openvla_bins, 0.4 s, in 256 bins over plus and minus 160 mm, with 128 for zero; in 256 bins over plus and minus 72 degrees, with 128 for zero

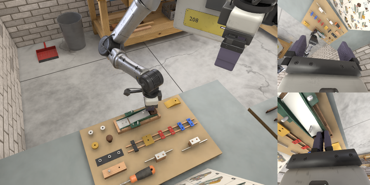R 50 66 906, 0 65 76, -11 -76 65, 8. L 210 -96 443, -1 65 76, -53 64 -55, 94. Base. Camera 808, 0 -65 -76

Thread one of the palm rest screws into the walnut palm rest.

129 128 128 128 128 128 63 128 128 128 128 128 128 255 128 128 128
